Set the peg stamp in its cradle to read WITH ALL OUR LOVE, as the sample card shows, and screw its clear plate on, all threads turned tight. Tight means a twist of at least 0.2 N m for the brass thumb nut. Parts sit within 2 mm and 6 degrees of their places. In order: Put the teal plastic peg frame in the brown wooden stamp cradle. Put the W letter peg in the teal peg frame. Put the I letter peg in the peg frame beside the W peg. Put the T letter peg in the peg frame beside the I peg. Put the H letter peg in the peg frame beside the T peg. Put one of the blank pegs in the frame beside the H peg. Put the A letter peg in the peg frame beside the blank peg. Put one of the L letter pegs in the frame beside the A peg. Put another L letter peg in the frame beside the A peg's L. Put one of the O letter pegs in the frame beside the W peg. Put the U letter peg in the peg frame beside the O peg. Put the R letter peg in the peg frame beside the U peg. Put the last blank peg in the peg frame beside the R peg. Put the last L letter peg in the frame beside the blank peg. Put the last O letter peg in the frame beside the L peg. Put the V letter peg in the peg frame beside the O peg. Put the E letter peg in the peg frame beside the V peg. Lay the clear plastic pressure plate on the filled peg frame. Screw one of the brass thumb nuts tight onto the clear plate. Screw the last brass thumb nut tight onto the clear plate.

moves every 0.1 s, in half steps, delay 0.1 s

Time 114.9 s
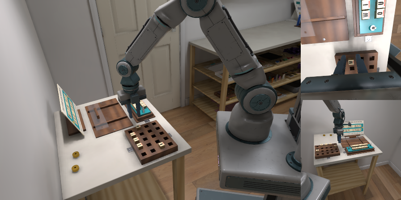C531 R472636441499600500591500541026e534519418

R510504400
R508510406500500500503
R505522434
R503528466
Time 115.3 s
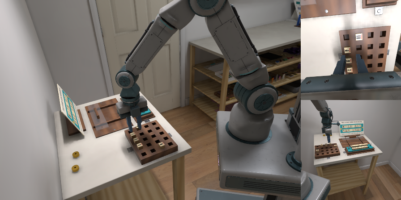C531 R474637419499600501591500541029e537517410

R502520488
hold
hold
R500500502
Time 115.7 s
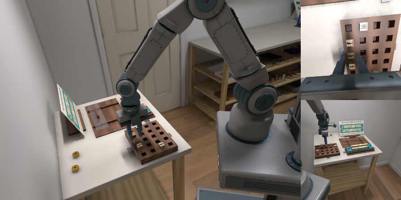C531 R474641415499600501591500541029e535519408

hold
hold
R500516500
R500532500
